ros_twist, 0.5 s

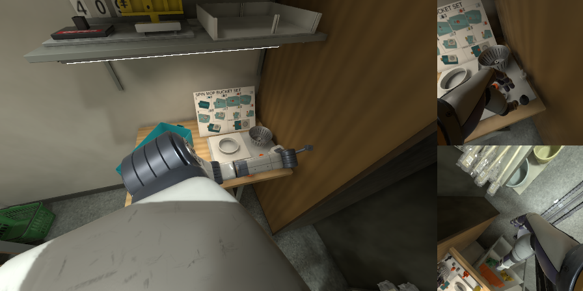R 304 -328 214, 33 86 -40, 19 -47 -86, 96, tips 15 -12 123, 21 106 124, 4 106 125, -13 107 122, -28 104 102. L 610 321 103, 39 -11 -91, -26 -97 0, 29, tips 15 -25 124, 23 -69 125, 6 -69 125, -10 -40 66, -21 -39 59. Base. Head 62 49. Camera 87 69 753, 31 58 -76, 88 -47 0

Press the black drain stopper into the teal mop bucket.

right_twist: {linear: {x: 0.000, y: 0.000, z: 0.000}, angular: {x: 0.00, y: 0.00, z: 0.00}}
right_gripper: {position: 0.096}
right_thumb: {thumb_x: 0.000, thumb_y: 0.000, thumb_z: 0.000}
right_index: {index_x: 0.000, index_y: 0.000, index_z: 0.000}
right_middle: {middle_x: 0.000, middle_y: 0.000, middle_z: 0.000}
right_ring: {ring_x: 0.000, ring_y: 0.000, ring_z: 0.000}
right_little: {little_x: 0.000, little_y: 0.000, little_z: 0.000}
left_twist: {linear: {x: 0.000, y: 0.003, z: -0.014}, angular: {x: 0.00, y: 0.00, z: 0.00}}
left_gripper: {position: 0.029}
left_thumb: {thumb_x: 0.000, thumb_y: 0.000, thumb_z: 0.000}
left_index: {index_x: 0.000, index_y: 0.000, index_z: 0.000}
left_middle: {middle_x: 0.000, middle_y: 0.000, middle_z: 0.000}
left_ring: {ring_x: 0.000, ring_y: 0.000, ring_z: 0.000}
left_little: {little_x: 0.000, little_y: 0.000, little_z: 0.000}
cmd_vel: {linear: {x: 0.000, y: 0.000}, angular: {z: 0.000}}
head: {pan: 0.00, tilt: 0.00}
